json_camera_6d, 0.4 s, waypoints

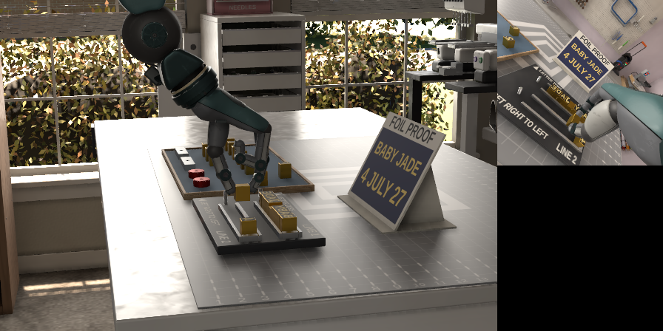R -10 25 1127, 2 98 22, 98 -6 19, 6, tips 15 33 124, 15 63 125, 7 45 63. Base. Camera 348, -2 -98 -22
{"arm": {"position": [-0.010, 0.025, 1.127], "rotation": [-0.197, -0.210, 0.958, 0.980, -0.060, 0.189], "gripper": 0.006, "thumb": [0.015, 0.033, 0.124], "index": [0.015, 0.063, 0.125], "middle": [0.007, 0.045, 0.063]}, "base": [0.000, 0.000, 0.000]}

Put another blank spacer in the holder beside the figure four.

{"arm": {"position": [-0.010, 0.025, 1.127], "rotation": [-0.198, -0.209, 0.958, 0.980, -0.060, 0.189], "gripper": 0.000, "thumb": [0.016, 0.044, 0.120], "index": [0.017, 0.051, 0.121], "middle": [0.007, 0.045, 0.063]}, "base": [-0.025, 0.000, 0.000]}
